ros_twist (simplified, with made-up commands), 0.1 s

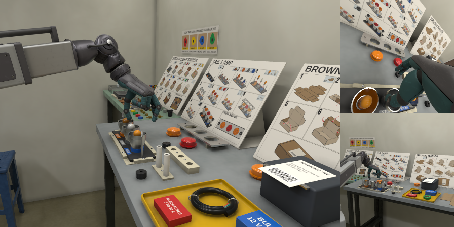R 627 324 88, 0 0 -100, 98 -20 0, 66, tips 16 6 122, 24 88 123, 6 87 123, -8 30 71, -18 31 64. Base. Camera 638 -459 282, 10 97 -23, 100 -9 3

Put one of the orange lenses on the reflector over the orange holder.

twist: {linear: {x: 0.153, y: 0.091, z: -0.042}, angular: {x: 0.00, y: 0.01, z: -0.72}}
gripper: {position: 0.066}
thumb: {thumb_x: 0.000, thumb_y: 0.000, thumb_z: 0.000}
index: {index_x: 0.000, index_y: 0.000, index_z: 0.000}
middle: {middle_x: 0.000, middle_y: 0.000, middle_z: 0.000}
ring: {ring_x: 0.000, ring_y: 0.000, ring_z: 0.000}
little: {little_x: 0.000, little_y: 0.000, little_z: 0.000}
cmd_vel: {linear: {x: 0.000, y: 0.000}, angular: {z: 0.00}}
